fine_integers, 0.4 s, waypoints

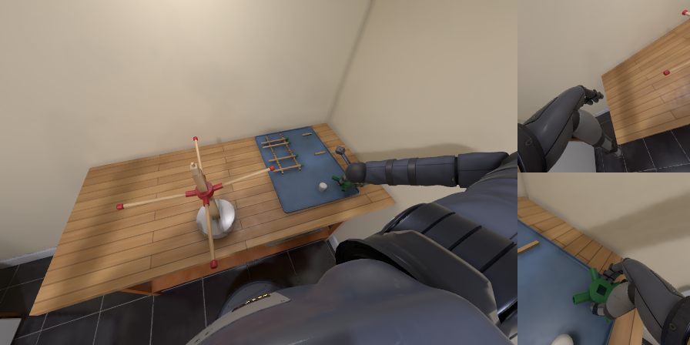R 361 -567 48, 26 0 -97, 0 -100 0, 46, tips 17 14 125, 21 76 126, 4 75 126, -10 40 66, -21 39 60. L 380 419 394, 0 0 -100, -100 0 0, 96, tips 15 12 123, 21 -106 124, 4 -106 125, -13 -107 122, -28 -104 102. Base. Camera 119 -32 667, 56 -26 -78, -42 -91 0
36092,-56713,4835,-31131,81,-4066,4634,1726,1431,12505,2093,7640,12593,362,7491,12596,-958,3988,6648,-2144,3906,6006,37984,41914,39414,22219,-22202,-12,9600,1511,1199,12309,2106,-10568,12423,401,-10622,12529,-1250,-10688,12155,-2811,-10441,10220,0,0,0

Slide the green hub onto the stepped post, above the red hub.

41450,-45932,15277,-30896,-3908,-3076,3118,1686,2433,12413,2094,7238,12558,387,6905,12447,-969,3955,6602,-2129,3906,6012,37970,41934,39417,22219,-22202,-8,9600,1511,1199,12309,2106,-10568,12423,401,-10622,12529,-1250,-10688,12155,-2811,-10440,10220,-6,0,-1
